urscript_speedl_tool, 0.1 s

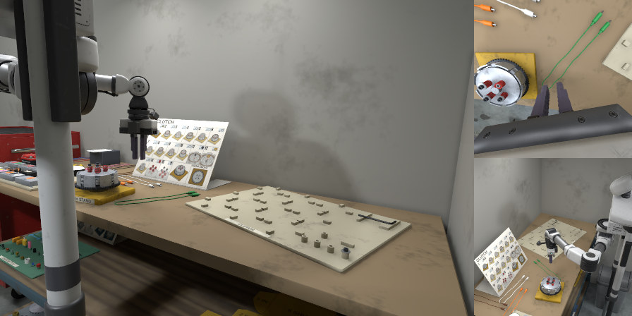R -321 149 983, 0 100 -1, 99 0 -13, 16. Base. Camera 299, 1 14 99, 100 -4 0

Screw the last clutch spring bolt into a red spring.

speedl(in_tool([-0.041, 0.214, 0.002, 0.01, 0.00, -0.68]), a=5)
rq_move(218)
set_base([0.000, 0.000, 0.00])
